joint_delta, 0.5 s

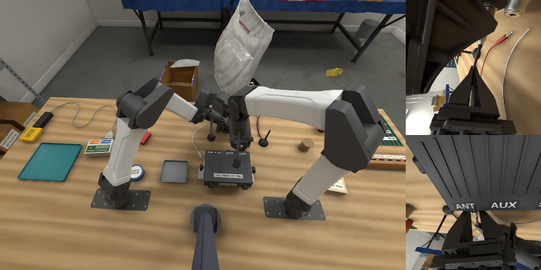R joints 46 7 112 62 105 45, 251 -124 55, 17 -19 -97, 0 98 -19, 17. L joints 38 39 107 -24 33 67, 330 -124 54, -17 -94 -29, -3 29 -96, 4. Camera -88 4 634, 57 3 -82, 5 -100 0

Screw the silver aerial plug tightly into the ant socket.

R481470532460466477515 L500500500500500500498
